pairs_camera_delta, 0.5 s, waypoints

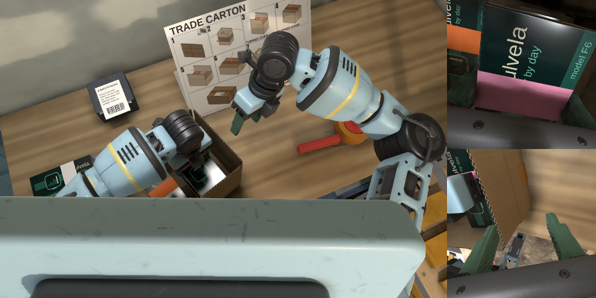R 53 -62 792, -23 52 82, 72 -47 51, 60. L -84 34 899, 1 34 94, 78 -59 21, 81. Base. Camera 967, -1 -34 -94

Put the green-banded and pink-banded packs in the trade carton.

R: position x=+0 y=-1 z=+0 rotation rx=+0.2 ry=+0.3 rz=+0.3 | L: position x=+0 y=+21 z=+56 rotation rx=+0.1 ry=+0.2 rz=-0.1 grip=+17 | base forward=+0 left=+0 turn_left=+0.0
